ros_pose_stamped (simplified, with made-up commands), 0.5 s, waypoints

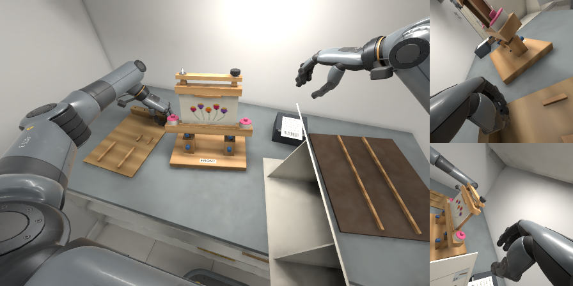R 625 -95 298, 15 21 -97, 58 77 26, 34, tips 17 22 123, 26 72 125, 6 73 125, -15 72 121. L 628 412 27, 1 1 -100, -23 97 0, 19, tips 17 -30 123, 25 -65 124, 6 -66 124, -13 -41 59. Base. Head 17 49. Camera 125 23 575, 63 19 -75, 29 -96 0
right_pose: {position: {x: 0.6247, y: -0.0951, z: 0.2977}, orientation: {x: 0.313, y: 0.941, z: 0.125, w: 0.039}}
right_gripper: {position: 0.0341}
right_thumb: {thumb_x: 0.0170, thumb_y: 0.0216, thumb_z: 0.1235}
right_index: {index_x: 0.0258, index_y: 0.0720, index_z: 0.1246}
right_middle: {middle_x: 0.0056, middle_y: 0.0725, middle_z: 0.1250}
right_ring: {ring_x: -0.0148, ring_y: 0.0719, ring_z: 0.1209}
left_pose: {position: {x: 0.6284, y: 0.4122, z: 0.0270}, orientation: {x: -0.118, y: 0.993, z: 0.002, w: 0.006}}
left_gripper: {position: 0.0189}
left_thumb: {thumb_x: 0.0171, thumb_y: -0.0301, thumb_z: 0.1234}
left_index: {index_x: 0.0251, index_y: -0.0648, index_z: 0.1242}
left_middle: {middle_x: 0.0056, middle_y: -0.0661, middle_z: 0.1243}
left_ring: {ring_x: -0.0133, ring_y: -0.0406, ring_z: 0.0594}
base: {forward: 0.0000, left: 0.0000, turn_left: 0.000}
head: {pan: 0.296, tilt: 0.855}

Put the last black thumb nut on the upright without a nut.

right_pose: {position: {x: 0.6242, y: -0.0952, z: 0.2973}, orientation: {x: 0.313, y: 0.941, z: 0.125, w: 0.039}}
right_gripper: {position: 0.0349}
right_thumb: {thumb_x: 0.0170, thumb_y: 0.0209, thumb_z: 0.1235}
right_index: {index_x: 0.0256, index_y: 0.0720, index_z: 0.1247}
right_middle: {middle_x: 0.0056, middle_y: 0.0726, middle_z: 0.1250}
right_ring: {ring_x: -0.0150, ring_y: 0.0723, ring_z: 0.1209}
left_pose: {position: {x: 0.6289, y: 0.4124, z: 0.0446}, orientation: {x: -0.118, y: 0.993, z: 0.002, w: 0.006}}
left_gripper: {position: 0.0047}
left_thumb: {thumb_x: 0.0183, thumb_y: -0.0432, thumb_z: 0.1192}
left_index: {index_x: 0.0242, index_y: -0.0583, index_z: 0.1225}
left_middle: {middle_x: 0.0056, middle_y: -0.0593, middle_z: 0.1220}
left_ring: {ring_x: -0.0134, ring_y: -0.0422, ring_z: 0.0564}
